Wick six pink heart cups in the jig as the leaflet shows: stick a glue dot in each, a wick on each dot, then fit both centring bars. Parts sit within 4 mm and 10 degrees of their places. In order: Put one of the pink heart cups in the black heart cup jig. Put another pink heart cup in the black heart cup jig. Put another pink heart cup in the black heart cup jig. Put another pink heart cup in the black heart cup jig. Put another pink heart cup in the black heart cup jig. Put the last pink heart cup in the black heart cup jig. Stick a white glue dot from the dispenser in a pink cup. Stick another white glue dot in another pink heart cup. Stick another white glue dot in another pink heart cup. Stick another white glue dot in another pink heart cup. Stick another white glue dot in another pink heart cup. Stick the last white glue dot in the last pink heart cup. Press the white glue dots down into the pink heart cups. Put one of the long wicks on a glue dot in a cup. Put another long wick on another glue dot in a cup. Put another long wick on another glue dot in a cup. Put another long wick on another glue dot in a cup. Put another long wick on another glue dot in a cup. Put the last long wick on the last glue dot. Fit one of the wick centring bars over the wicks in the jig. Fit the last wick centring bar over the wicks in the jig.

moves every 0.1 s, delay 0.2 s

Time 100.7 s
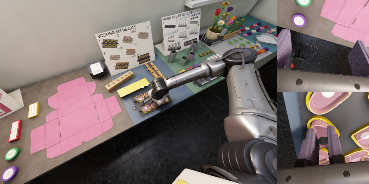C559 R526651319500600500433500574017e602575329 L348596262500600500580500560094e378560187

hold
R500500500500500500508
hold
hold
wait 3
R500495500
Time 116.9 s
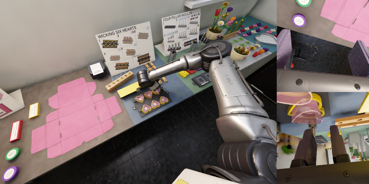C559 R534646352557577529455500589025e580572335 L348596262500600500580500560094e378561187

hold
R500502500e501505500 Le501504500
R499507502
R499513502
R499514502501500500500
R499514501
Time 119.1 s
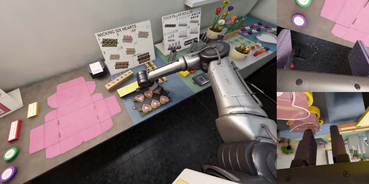C559 R533646352557577530454500589025e579573335 L348594262500600500580500560094e378559187

R471502484e470503502
R478504489e476502501
R488511495e483506500
R495517499
R499515501
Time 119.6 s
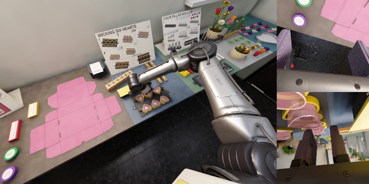C559 R521646345557576530454499589025e566574337 L348594262500600500580500560094e378559187

R499509500
R500504500
hold
hold
R500492500
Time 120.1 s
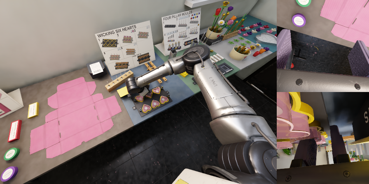C559 R518652345557576530454500589025e563578336 L348595262500600500580500560094e378560187

R499483499
R495482497
R489489494
R477495488
R469499482e468502498
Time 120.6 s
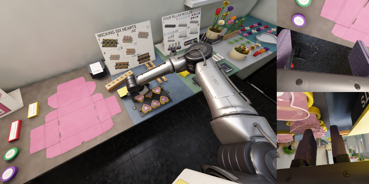C559 R518647344557576530454500589025e564575337 L348595262500600500580500560094e378560187

R470502483e466498497
R478504488e472492497
R488510495e480499497
R495516499e490508498
R499515501e496507499
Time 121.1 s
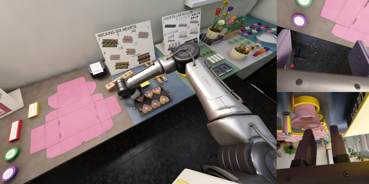C559 R505646337557576530454499589025e550574336 L348594262500600500580500560094e378559187

R500511500
hold
hold
hold
R500492500
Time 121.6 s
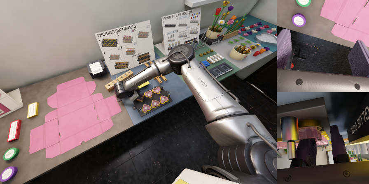C559 R503651337557576530454500589025e547576335 L348594262500600500580500560094e378559187

R501483499
R503482494
R508489487
R513495474
R518499463
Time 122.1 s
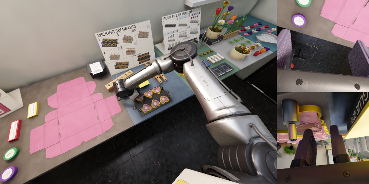C559 R504646336557577530454500589025e549573335 L348594262500600500580500560094e378559187

R522501457e506500501
R523501457e499491500 Le500499500
R520501463e496492500
R514503472e497500500
R509511482e496509499
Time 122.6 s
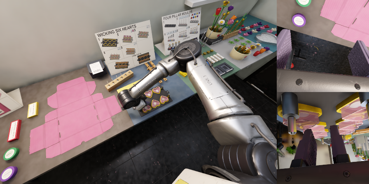C559 R513645317557577530454499589025e551572336 L348594262500600500580500560094e378559187

R505517491
R502516497
R500510500
R499504500
hold
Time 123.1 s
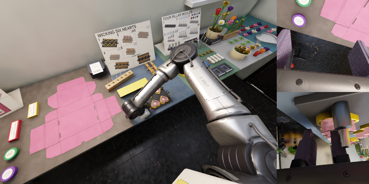C559 R518651309557576530454499589025e550576336 L348595262500600500580500560094e378559187

R500502500499500500500
hold
hold
R500492500
R501483500
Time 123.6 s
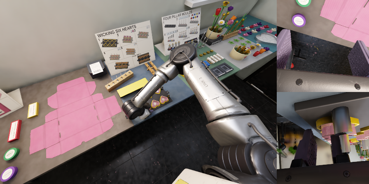C559 R518652309557577530455500589025e550576335 L348595262500600500580500560094e378559187

R505483503
R512489507
R523495513
R530499517
R529501516
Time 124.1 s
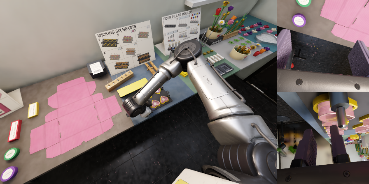C559 R520646310557577529455500589025e554572336 L348595262500600500580500560094e378559187

R522504512
R512511506e510502500
R505517501
R501515499
R500509499
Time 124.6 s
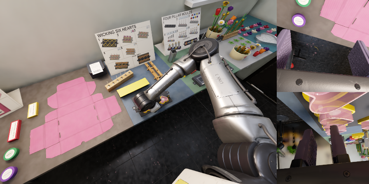C559 R532647317557577529455500589025e568571337 L348595262500600500580500560094e378559187

R500504500
hold
hold
R500492500
R501483500
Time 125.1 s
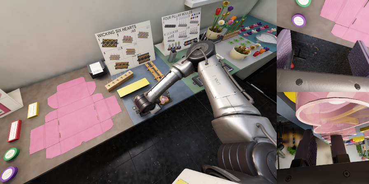C559 R533652317557577529454500589024e567574337 L348595262500600500580500560094e378559187

R506483503
R512489507
R523495513
R530499517
R529502516
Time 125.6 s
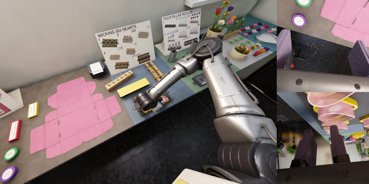C559 R535646318557577529455500589025e572570336 L348595262500600500580500560094e378559187

R522504512e524498495
R512510506e509500498
R505516501e498507500
R501515498
R500510499
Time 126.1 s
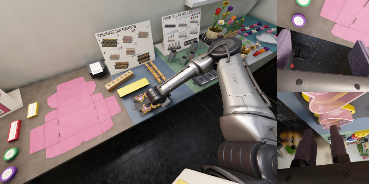C559 R547648325557577529455500589025e586569334 L348595262500600500580500560094e378559187

R500504500
hold
hold
R501488500500500500495
R500473500
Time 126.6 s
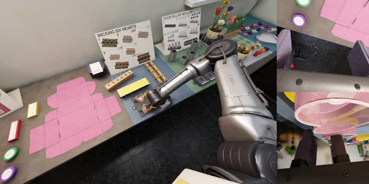C559 R548652324557577529454500589025e585571334 L348594262500600500580500560094e378559187

R496461504
R492459508500501500500
R485464513501507504500
R478474519501514508500e499484499
R470484527502521511500
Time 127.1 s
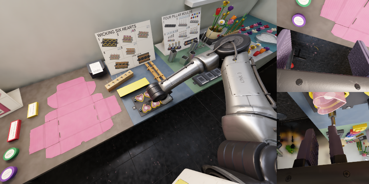C559 R546637326557577529455499589020e589564333 L348594262500600500580500560094e378559187

R462492533503524513500
R458498536503525514500
R457501537503524515500
R458502537503524515500e477501504
R458502537503524514500
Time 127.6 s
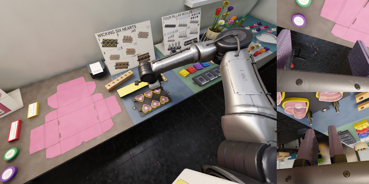C559 R530630340548587513491490599020e584561334 L348595262500600500580500560094e378559187

R456501538503524514500
R456501538503524515500
R456501538503524515500
R457501539503524515500e468508501
R458502538503524514500e464508500
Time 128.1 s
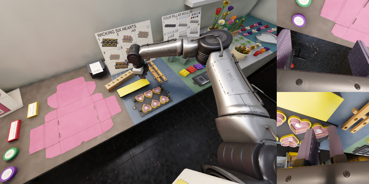C559 R507630360527596501538489592020e570563336 L348594262500600500580500560094e378559187

R460501536504522513500
R469503527503517510500
R480504518502511507500
R491504509
R497501503501502501500
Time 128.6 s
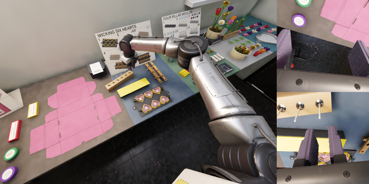C559 R486630379503600499572498569020e552569336 L348594262500600500580500560094e378559187

hold
hold
R498507504501499500500
R495513507
R496518505
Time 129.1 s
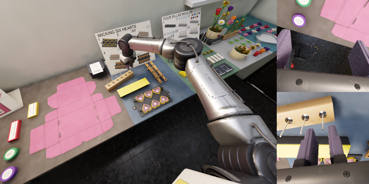C559 R484631381500600500576500565020e550570336 L348594262500600500580500560094e378559187

R498517501
R500512500
hold
hold
hold
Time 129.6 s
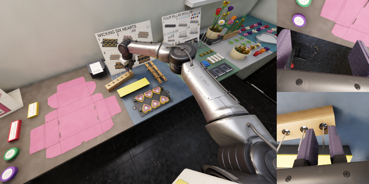C559 R483638383500600500575499566020e546575335 L348594262500600500580500560094e378559187

hold
R501500500500500501494
hold
R500500500500500500500
hold
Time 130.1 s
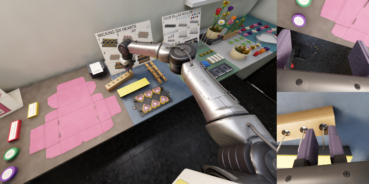C559 R483639383500600501575500566020e546575335 L348594262500600500580500560094e378559187

R499500500500500500495
R500500500
R500500500500500500497
hold
R500498500500500500497
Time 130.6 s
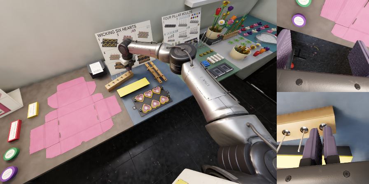C559 R483639383500600501575500566007e546575335 L348594262500600500580500560094e378559187

R500488500
R502477499
R507478494500501500504e514483503 Le500501500
R515487487
R525494477499503500500
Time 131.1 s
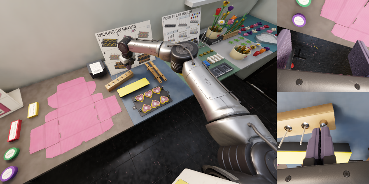C559 R483634383500600501575500566001e548572335 L348594262500600500580500560094e378559187

R535498470499504500500
R540501465500505500500e554491500
R542501463500505500500e553493497
R542500462499505500500e553494493
R542500463499505500500
